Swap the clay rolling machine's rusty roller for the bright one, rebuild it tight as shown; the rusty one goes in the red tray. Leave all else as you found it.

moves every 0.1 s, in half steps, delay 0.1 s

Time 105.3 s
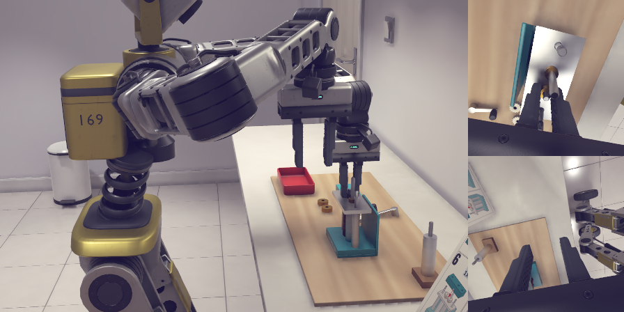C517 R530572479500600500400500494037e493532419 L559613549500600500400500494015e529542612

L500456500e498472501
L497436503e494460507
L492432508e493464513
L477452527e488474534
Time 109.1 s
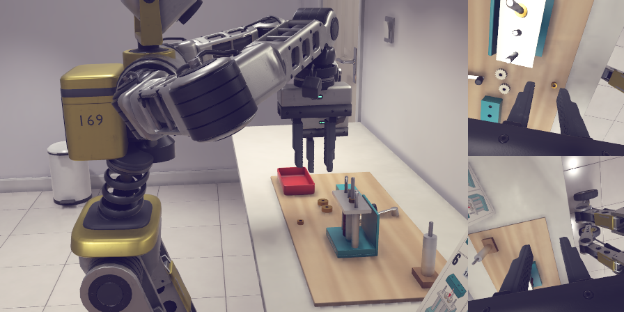C517 R530572479500600500400500494037e493532419 L546601561500600500400500494031e523533628

L557492417e527502406
L541504440e517510430
L524508469e507508463
hold
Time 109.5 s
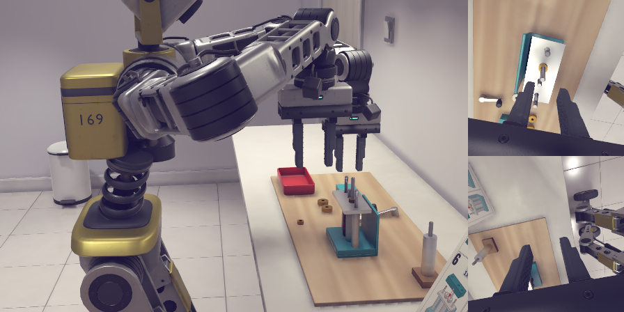C517 R530572479500600500400500494037e493532419 L558597543499600500400499494031e528533608

hold
hold
L500528500
L500556500
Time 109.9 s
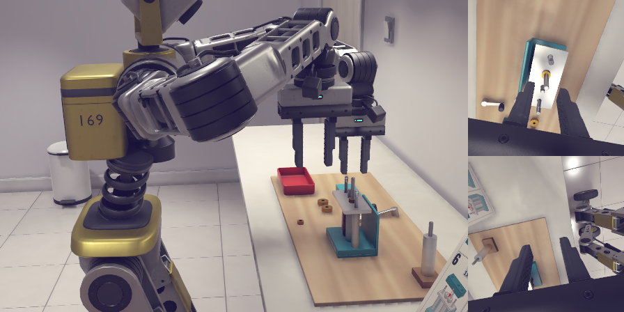C517 R530572479500600500400500494037e493532419 L559598542500600500400500494031e529535607

L500564500
L500554500
L500538500
L500524500
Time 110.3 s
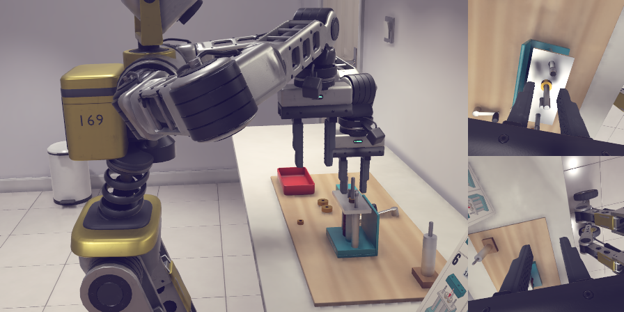C517 R530572479500600500400500494037e493532419 L559611542500600500400500494031e530541606

L500514500
L500508500500500500469
hold
hold
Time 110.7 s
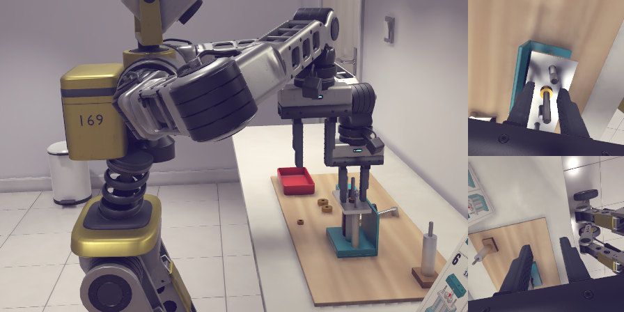C517 R530572479500600500400500494037e493532419 L559613542500600500400500494022e530542606

hold
L500496500
L500476500e497478503
L500450500
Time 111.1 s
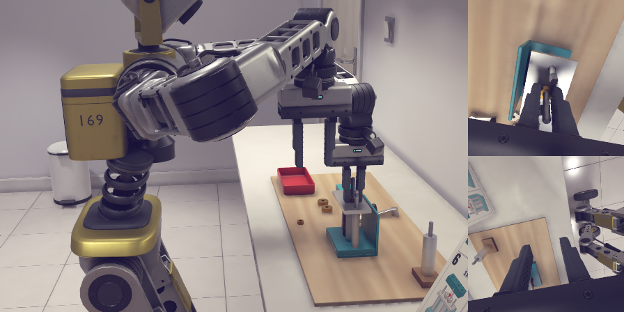C517 R530572479500600500400500494037e493532419 L559611542500600500400500494015e530541606

L500428500
L500416502
L497410505
L493416511
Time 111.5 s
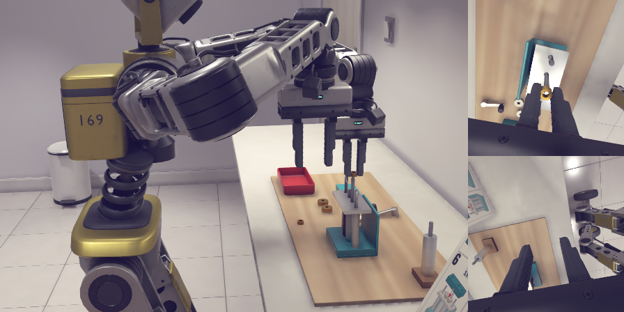C517 R530572479500600500400500494037e493532419 L559596542500600500400500494015e529534607

L487450521e488466524
L479490534e489484538
L471530553
L463562567
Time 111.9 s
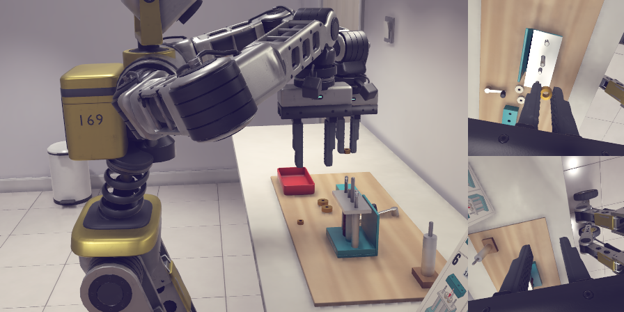C517 R530572479500600500400500494037e493532419 L556588548500600500400500494015e526528612

L458584572
L458592572
L458594572e476538564
L457594574e470532563
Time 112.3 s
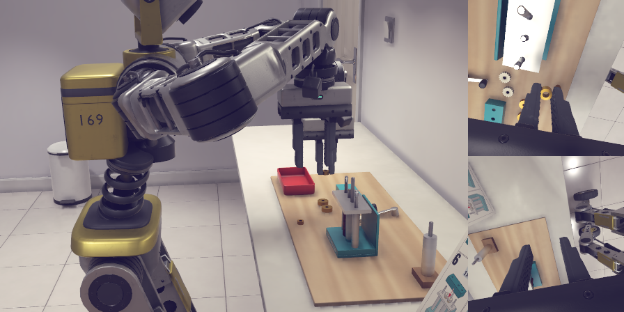C517 R530572479500600500400500494037e493532419 L547607564500600500400500494015e523536628

L457596574
L458592570
L465574557
L475554541
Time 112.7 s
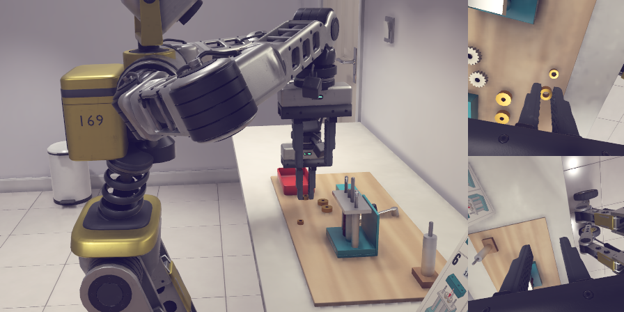C517 R530572479500600500400500494037e493532419 L537627579500600500400500494015e516544641

L487530521
hold
hold
hold
hold
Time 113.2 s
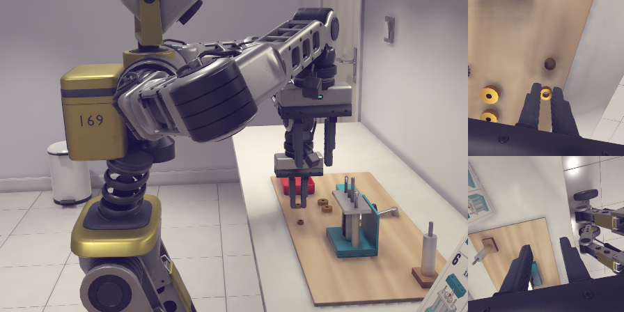C517 R530572479500600500400500494037e493532419 L535633583500600500400500494015e513548645

L502516500
L502532500
L500534500
L500524500
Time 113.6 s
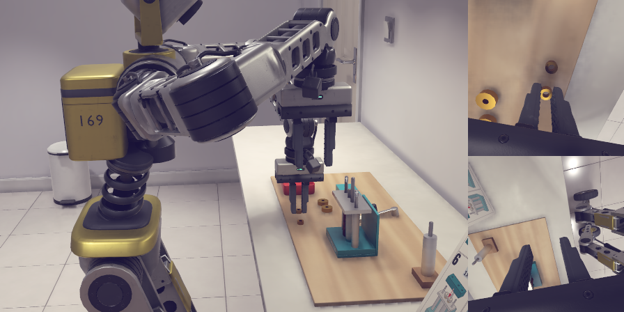C517 R530572479500600500400500494037e493532419 L535638583500600500400500494015e513551644

L500516500
L500508500500500498513
hold
L500500500500500500500
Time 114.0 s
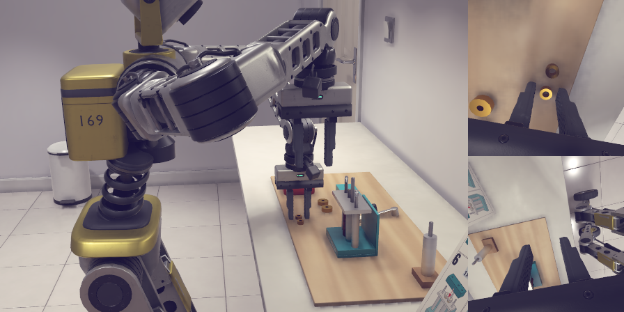C517 R530572479500600500400500494037e493532419 L535640583500600500400500494028e513552644

hold
L500496500
L500476498
L503450495500500500514e499468504
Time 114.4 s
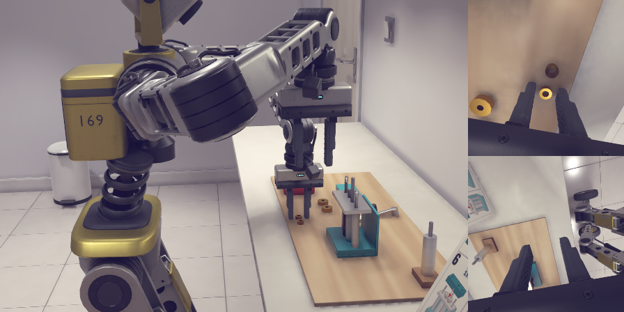C517 R530572479500600500400500494037e493532419 L535638583500600500400500494028e513551644

Re500498500 L513420479e508454494
L524400463500500500526e515446479
L530390452
L534392446500500500510
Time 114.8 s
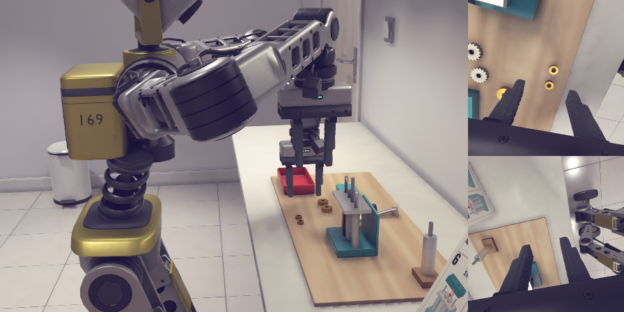C517 R530572479500600500400500494037e493532419 L540617576501600500400501494056e516540641

L541404434
L551420420500500502503
L560444408
L561466402e540488395
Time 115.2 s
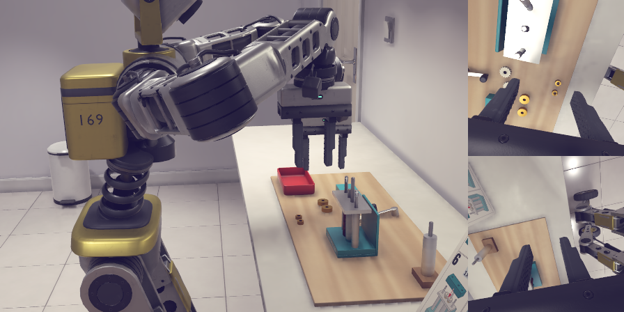C517 R530572479500600500400500494037e493532419 L549601562500600500400500494069e521534631

L551484416e529492406
L540494436500500498500
L523500466
hold
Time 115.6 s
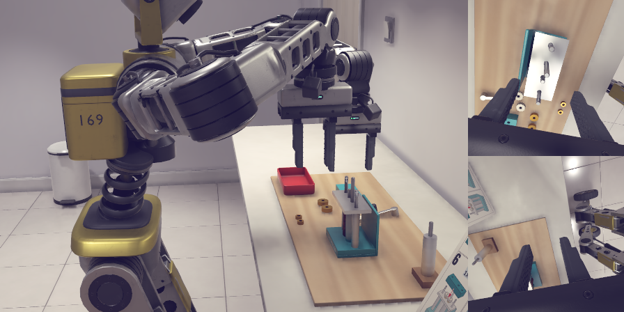C517 R530572479500600500400500494037e493532419 L559597545499600501400499494069e528533609

hold
L501502502
L502506500
L502532500
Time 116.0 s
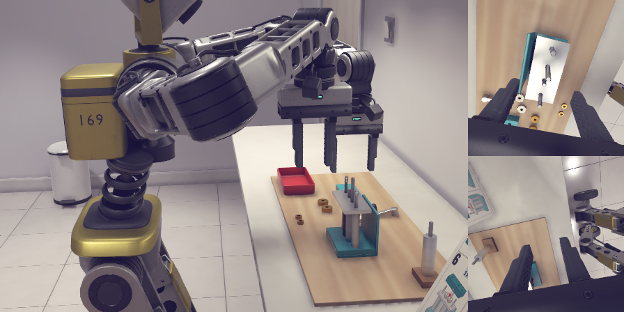C517 R530572479500600500400500494037e493532419 L559597545500600500400500494069e528533610

L501560502
L500570502
L500564500
L500546500
